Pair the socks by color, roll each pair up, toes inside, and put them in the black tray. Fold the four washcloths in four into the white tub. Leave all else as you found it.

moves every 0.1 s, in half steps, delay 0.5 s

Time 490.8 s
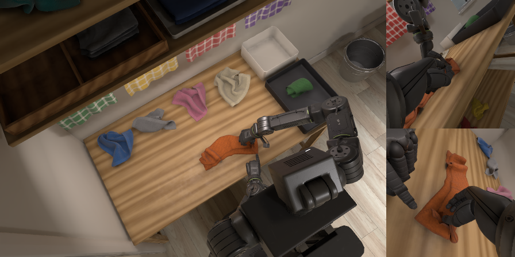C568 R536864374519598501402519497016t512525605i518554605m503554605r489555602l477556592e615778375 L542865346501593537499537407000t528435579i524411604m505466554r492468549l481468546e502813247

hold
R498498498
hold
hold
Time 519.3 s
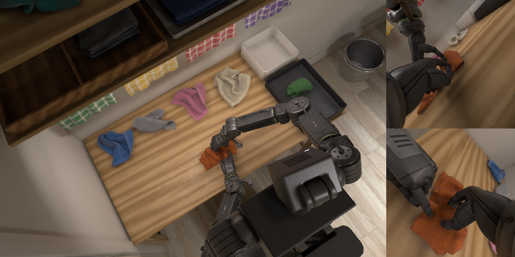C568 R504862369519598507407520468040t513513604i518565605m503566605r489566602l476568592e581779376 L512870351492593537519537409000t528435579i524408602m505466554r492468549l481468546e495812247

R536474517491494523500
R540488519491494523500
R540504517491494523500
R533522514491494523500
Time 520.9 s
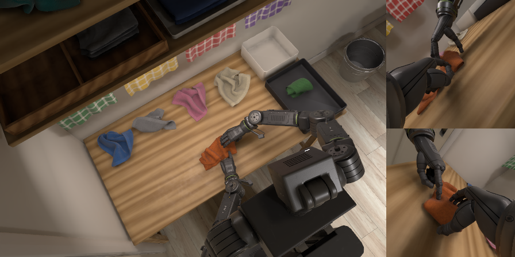C568 R515864375475596488414472458067t513500604i518579605m503579605r489579602l476580590e603790368 L512870351492593536519537409000t528435579i524408602m505466554r492468549l481468546e495812247

R499500496503500494500t500502500i500498500m500498500r500498500l500498501
R497502496503500490500t500505500m500499500r500494500l501495502
R495502495t500502500m500498500r500499500l500498501
R494500497t500502500i500499500r500496500l500496501
R495500495500500502500t500507500i500495500m500497500r500496500l500496501
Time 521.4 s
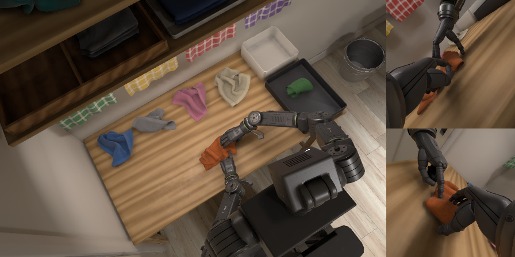C568 R514866375475596488414472458067t513500604i518579605m503579605r489579602l476580590e602791367 L512870351492593536519537409000t528435579i524408602m505466554r492468549l481468546e495812247

R495500495500500504500t500505500m500495500
R495500495497500506500i500495500m500495500r500497500
R497500496497500506500t500503500i500495500m500495500r500496500l500497500
R497498496497500506500t500501500i500499500m500499500r500496500l500496500
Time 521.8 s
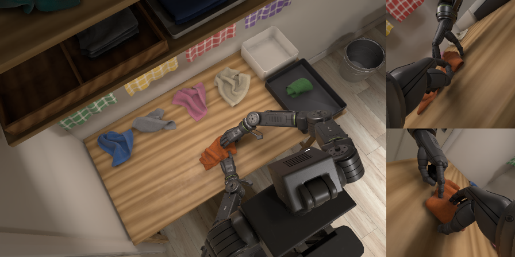C568 R514866375478597490413476458062t513503605i518577605m503578605r489576603l477577591e601790368 L512870351492593536519537409000t528435579i524408602m505466554r492468549l481468546e495812247

R497500496499500506500t500508500i500497500m500498500r500496500l500496500
R497500496497500506500t500513499i500493500m500497500r500496500l500497500
R496500498497500506500t501516498i500491500m500495500
R496500498497500508500t501514497i500491499m500494499r500495500l500496500e494504497
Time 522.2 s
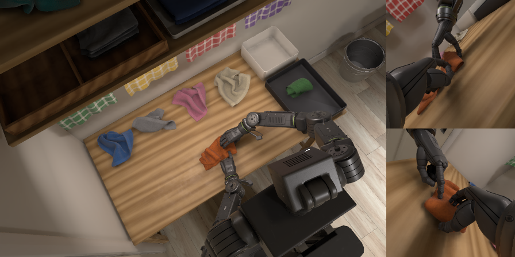C568 R513866374476596489413474458052t513508605i518572605m503573605r489571602l477573592e600791368 L512870351492593536519537409000t528435579i524408602m505466554r492468549l481468546e495812247

R495498495497500508500t501511498i500491499m500493499r500494500l500494500e495506495
R495498495497500510500i500492499m500494500r500493500l500493500e495508493
R497500496497500510500t500505499i500494499m500495500r500494500l500494500
R497500496495500511500t500504499i500495499m500495500r500495500l500495500
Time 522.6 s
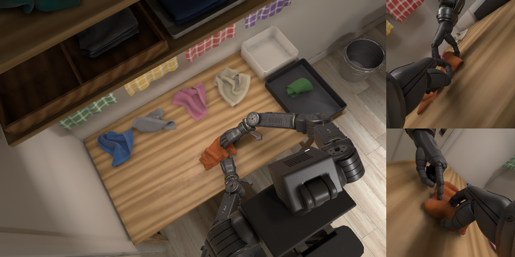C568 R512866374473595487414470459038t513517604i518567605m503569605r489566603l477568592e600793366 L512870351492593536519537409000t528435579i524408602m505466554r492468549l481468546e495812247

R497500496495500511500t500505499i500495499m500496500r500496499l500496500
R496500498494500513500r500497499
R497500496494500515500t500505499i500495500m500497500r500497500l500498500 L500498498
R497502496492500517500t500507498i500494499m500497499r500497500l500498500 L499488494
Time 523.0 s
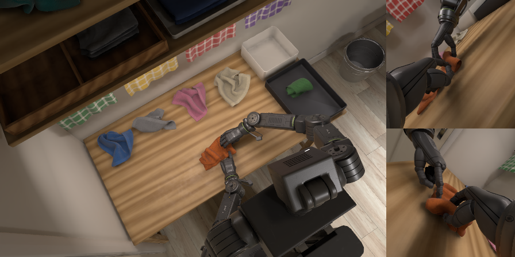C568 R511866373468594485416465459018t514529602i518558605m503561605r489560603l477561592e599794365 L512870351492593536519537409000t528435579i524408602m505466554r492468549l481468546e495812247

R496502498492500517500m500496499r500497500l500497500 L496478487500502500500
R497500496492500515500t500508498i499494498r500497500 L487468478
R497500496494500513500 L473464470500504500500
R495500495 L460470467
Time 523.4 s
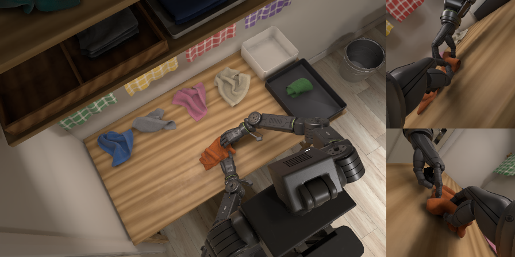C568 R510866373462591482418458460014t514530602i518555604m503558605r489556602l477556592e598796363 L512870351492593536519537409000t528435579i524408602m505466554r492468549l481468546e495812247

R495500495i500493498m500497499r500498499l500499500 L450478466500504500500
Rt500508497 L446488467
R497498496 L443496469500504500500
R497496496r500498500 L443506471
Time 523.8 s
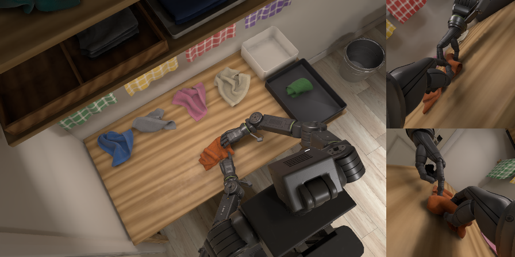C568 R509867372453585477423448463011t514531602i517554605m503555604r489553603l476553592e596798360 L511866349493593536518537409000t528435579i524408602m505466554r492468549l481468546e492812245

R497492496 L443512473500504500500e460478481
R496492498 L444522477e469482486
R496492498 L448528481500504500500e479488491
L455536488e494496497
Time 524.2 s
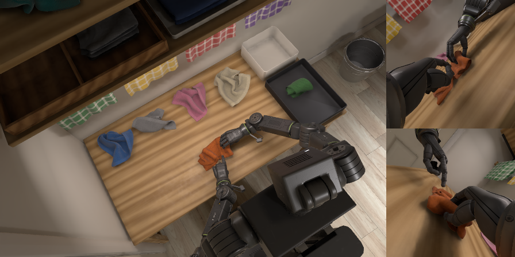C568 R508867372451584476425445463010t514531603i517554605m503555604r489552602l476552592e594799359 L503863344493593536516537409000t528435579i524408602m505466554r492468549l481468546e484808239

L465538494e504504502
L478536497500502500500e511508507
L488528501e513508510
R506498501502500496500 L496516501e511506507
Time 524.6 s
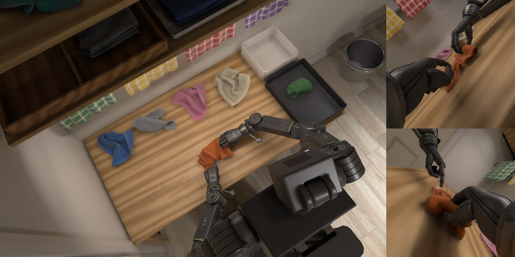C568 R508866372451584476425445463010t514532602i517554605m503555604r489551603l476552592e595799359 L492866338495593536514537408000t528435579i524408602m505466554r492468549l481468546e478804235

R510498503503500494500 Le505504505
R509498505503500494500
L502500498
hold
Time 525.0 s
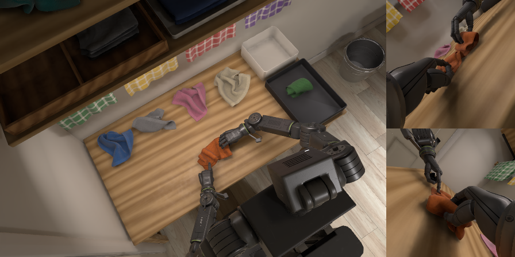C568 R507865372451584476425445463010t514532602i517554605m503554604r489551603l476552592e595799359 L486872337495593537513537408000t528435579i524408602m505466554r492468549l481468546e477805235

Li500501499
R502498498
hold
hold
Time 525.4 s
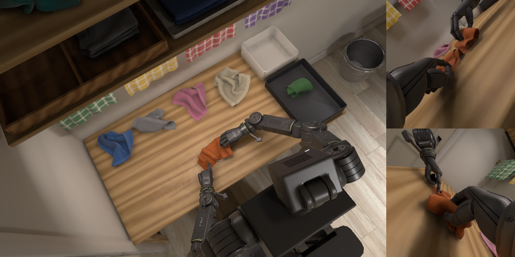C568 R509865372453585477423448463010t514532602i517554605m503554604r489551603l476552592e596798360 L486874338495593537513537408000t528435579i524407602m505466554r492468549l481468546e479805236

R511498505503498494500 Li500501501
R521496513508498487500
R528494518510496483500
R530496518510496481500
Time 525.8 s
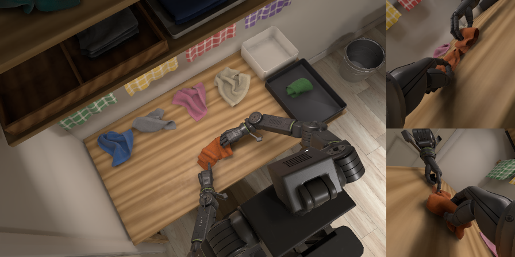C568 R509865372453586478423448463010t514532602i517554605m503554604r489551603l476552592e596798360 L486874338495593537513537408000t528435579i524408601m505466554r492468549l481468546e479805236

R530496520508496481500
R530494520508498481500 L502498498
R530494518508498481500 L504486499
R530494520508498481500e515470528 L508472497500498500500
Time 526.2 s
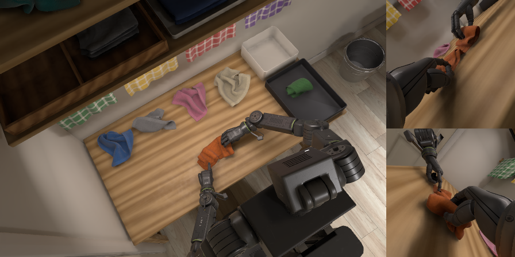C568 R510865374456587479422451461010t514532602i517554605m503554604r489551603l476552592e598797361 L486874338495593537513537408000t528435579i524407601m505466554r492468549l481468546e479805236

R528496518508496483500 L523460495500494500500
R526496517508496485500 L537454493502492500500i500499500e498494488
R521496513508498487500l500499500 L552462490502492500500e514502488
R517496508505498491500 L554472489500494502500e526506489
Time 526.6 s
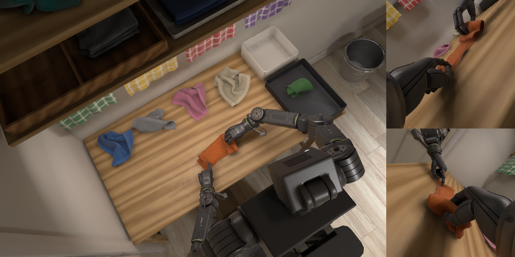C568 R516864378468593484417464457010t514531603i517554605m503554604r489551603l476552592e601793365 L486873338495593537513537408000t528435579i524408602m505466554r492468549l481468546e479805236

R510498503503500494500 L550484490500494500500e531510492
R504498500 L539492493
R500494498503500492500 L529496496500496500500
R496490498508498487500 L523496497
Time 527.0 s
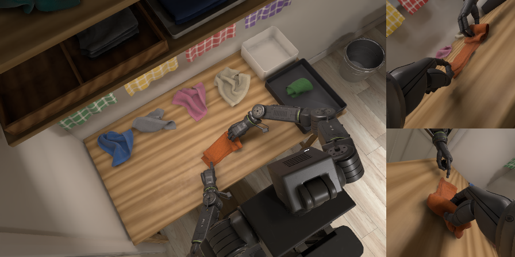C568 R521864381478597488415475454010t514531603i517554605m503554604r489551603l476552592e604789370 L490867337494593537516537409000t528435579i524408602m505466554r492468549l481468546e478804234

R495484495513498477500 L523496497500496500500
R493478493515498474500 L527494497
R491476493518498470500 L530494502500496500500
R489476491518496468500 L530494504500496500500
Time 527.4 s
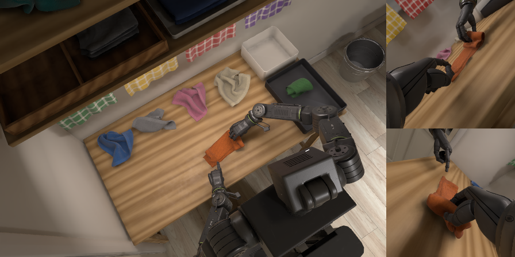C568 R523864382481598490414479453010t514531603i517554604m503554604r489551603l476551592e605787371 L498864336493593536519537409000t528435579i524407602m505466554r492468549l481468546e482805232

R487478490520496466500e458454533 L530494506500496500500
R485478488520496466500m500498500e450458528 L529496508500496500500
R483482488520498468500i500494499e445464521 L529496510500496500500
R480484485518498468500 L529496512500494500500
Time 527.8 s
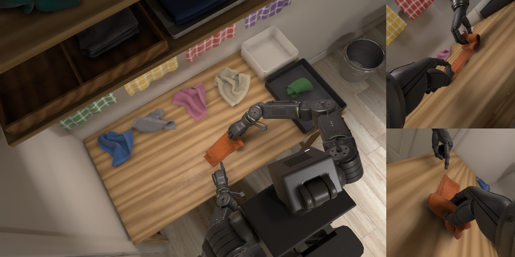C568 R522861382494600497413494451010t514531603i517553604m503554604r489551603l476551592e604782375 L503863336492593536521537409000t528435579i524407602m505466554r492468549l481468546e486806232

R480488485518498468500t500509497r501498500 L527496511
R478492485518498466500i500493498m500497499 L527496513502496500500
R478496483520498466500l501499500 L526496515502496500500
R476498483520498468500 L526496515500494500500
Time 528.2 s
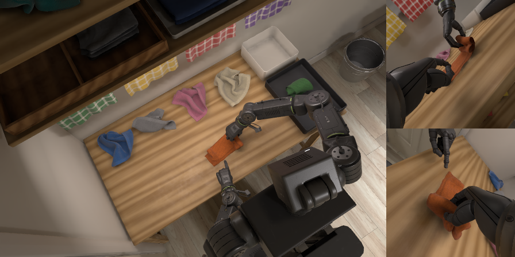C568 R520858381514599510415517450009t514531603i517553604m503554604r489551602l476551592e597775380 L508863337491593536523537410000t528435579i524407602m505466554r492468549l481468546e490808233

R478504483520496468500t501510497 L526496517500494500500
R480508485520498468500 L524498517
R480512485518498468500r500498499 L524498517500496500500
R482514486518498468500i499493498m501497500l500499500 L524498519500496500500
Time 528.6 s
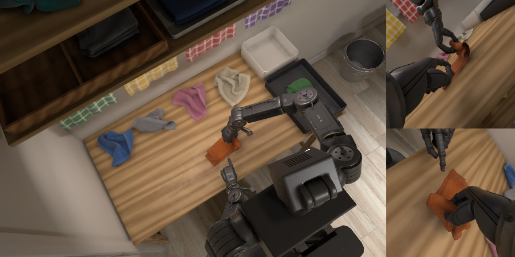C568 R517856379532592521421539452008t514531603i518552605m503553604r490550603l476551592e587771382 L512862340490593536525537411000t528435579i524407602m505466554r492468549l481468546e495810235

R486516486518496470500 L522498519500496500500
R489516489518496472500t500511496 L518498516500496500500
R493514491515498478500i500493498r500498500 L517498512500496500500
R495510495510498483500 L513498510
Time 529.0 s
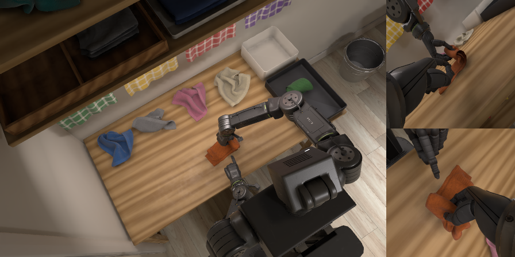C568 R514857377549581532431559457008t514531603i518552605m503552604r490550603l477550592e573771379 L516862343489593536528537412000t528435579i524407602m505466554r492468549l481468546e501811238

Rm500497499
Rl500499500
R502500498502500498500
hold
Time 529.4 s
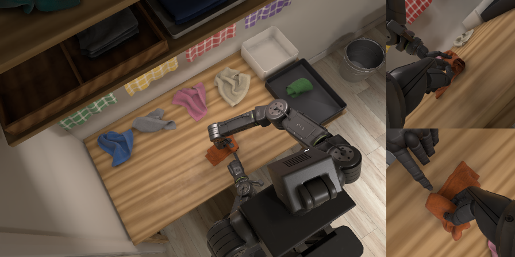C568 R512859375562567541444574463008t514531603i517551605m504552605r490549602l477549592e560773372 L520862347488593535530537412000t528435579i524407602m505466554r492468549l481468546e505812242

hold
R497500496i500493498
R493500493
R491502493
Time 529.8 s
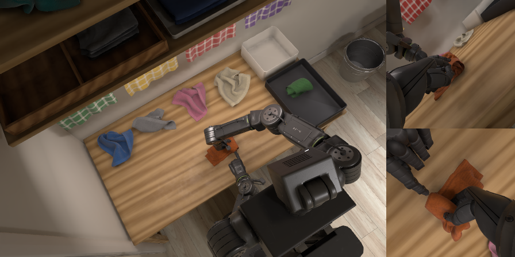C568 R512860375565562544449578465007t514531603i518551605m504551605r490548602l477549592e555774367 L521862348487593535531537412000t528435579i524407602m505466554r492468549l481468546e507812243

R491500493500500502500
R493500493495500509500t500507498i499495499m500499500r500501500l500502500
R497498496490500517500t499500500i500499500m500501500r500504500l500505500
R498496498485500524500t499495501i500502501m500502501r500506500l500505500e536488533
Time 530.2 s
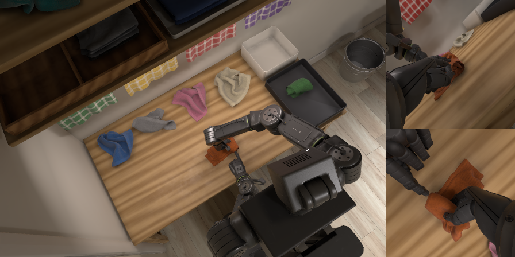C568 R511861375565561544449579466007t514531603i518551605m504551605r490548602l477548592e555774367 L521862348488593535531537412000t528435579i524407602m505466554r492468549l481468546e507812243

R500496498483500526500t499494501i500503500m500502500l500506500
R498496498480500532500t499495500m500502500
R499498496477500535500t499496500
R497498496477500535500t500497500i500503500m500503500r500503500l500503500
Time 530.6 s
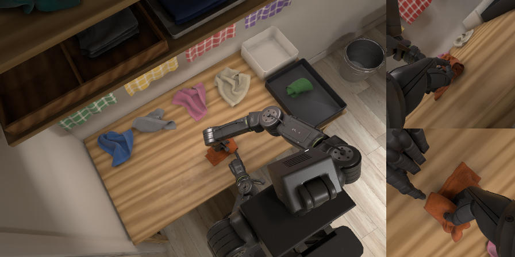C568 R510861374564564543447577464008t514531604i518551605m504551605r490549603l477549592e554775366 L521862348488593535531537413000t528435579i524407602m505466554r492468549l481468546e507812243

R497498496480500532500
R495500495483500526500t500497500i500504500m500504500r500505500l500505500
R495500495485500524500t500498500i500502500m500502500r500502500l500503500
R495502493487500521500t500495500i500505500m500505500r500505500l500505500
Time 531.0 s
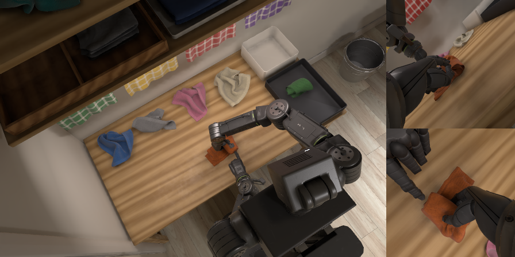C568 R509861373552578535435562456018t513524605i518554605m504554605r490554603l477556592e561773372 L521862348488593535531537412000t528435579i524407602m505466554r492468549l481468546e507812243

R493500493488500517500t500498500i500502500m500502500r500502500l500502500
R493500493490500515500t500494500i500506500m500506500r500506499l500505500 L498498504
R493500493492500513500t500498500i500501500m500502500r500502499l500502500 L493496509e489502511
R493502493493500511500t500493500i500506500m500506500r500506500l500506500 L486498514
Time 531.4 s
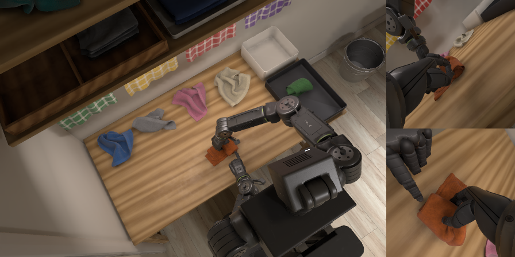C568 R507861372536590525426544450024t512521605i518558605m504558605r490558603l477560592e571775375 L521862348487593535531537412000t528435579i524407602m505466554r492468549l481468546e507812243

R493500493495500509500 L482502518
R495500495495502507500 L479508520
R499500496 L480514518
L484520514
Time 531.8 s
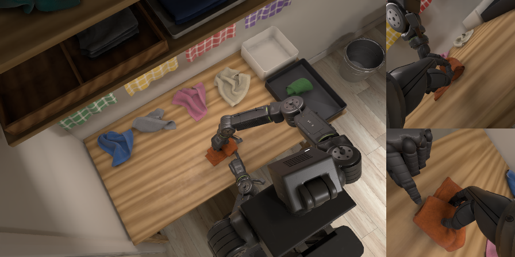C568 R506862371527595518422532447034t512516605i518563605m504563605r489563602l477565592e575777376 L521862348487593535531537413000t528435579i524407602m505466554r492468549l481468546e507812243

L487524510
L491526507
L496524503
L498520502
